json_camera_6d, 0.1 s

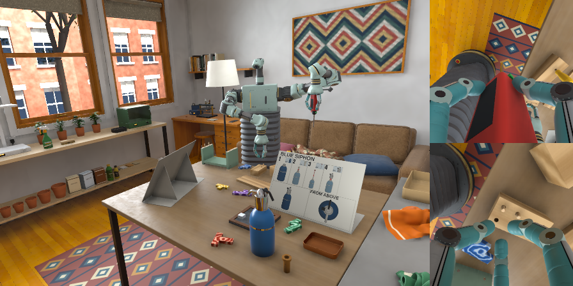R 320 87 1901, 6 96 26, -64 24 -73, 20, tips 0 -18 147, 15 9 147, -16 9 147. L 647 -227 1801, 7 96 26, 10 25 -96, 38, tips 0 24 144, 18 -21 144, -30 -3 144. Base. Camera 705, -7 -96 -26
{"right": {"position": [0.320, 0.087, 1.901], "rotation": [0.765, 0.118, -0.633, -0.641, 0.238, -0.730], "gripper": 0.020, "thumb": [0.000, -0.018, 0.147], "index": [0.015, 0.009, 0.147], "middle": [-0.016, 0.009, 0.147]}, "left": {"position": [0.647, -0.227, 1.801], "rotation": [0.992, -0.095, 0.079, 0.100, 0.250, -0.963], "gripper": 0.038, "thumb": [0.000, 0.024, 0.144], "index": [0.018, -0.021, 0.144], "middle": [-0.030, -0.003, 0.144]}, "base": [0.000, 0.000, 0.000]}

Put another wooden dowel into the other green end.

{"right": {"position": [0.330, 0.094, 1.898], "rotation": [0.773, 0.110, -0.625, -0.631, 0.235, -0.739], "gripper": 0.020, "thumb": [0.000, -0.018, 0.147], "index": [0.015, 0.009, 0.147], "middle": [-0.016, 0.009, 0.147]}, "left": {"position": [0.647, -0.228, 1.801], "rotation": [0.992, -0.095, 0.078, 0.100, 0.250, -0.963], "gripper": 0.023, "thumb": [0.000, -0.013, 0.119], "index": [-0.023, 0.009, 0.104], "middle": [0.021, 0.014, 0.104]}, "base": [0.000, 0.000, 0.000]}
